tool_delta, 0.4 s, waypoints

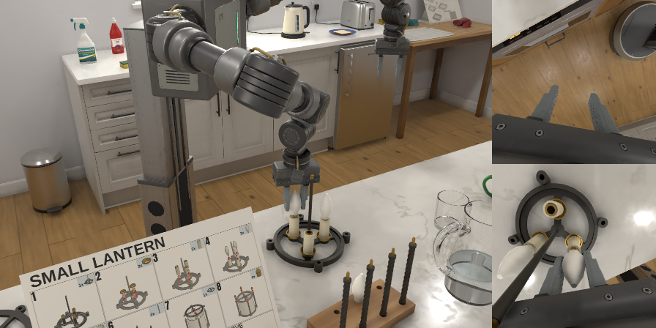R 114 652 1014, 0 100 0, -99 0 -16, 31. L 498 488 1610, 0 100 0, -99 0 17, 50. Base. Camera 759, -1 46 89, 100 2 0

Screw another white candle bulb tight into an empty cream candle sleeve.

R500500500500500500515 L500499500 B500500500
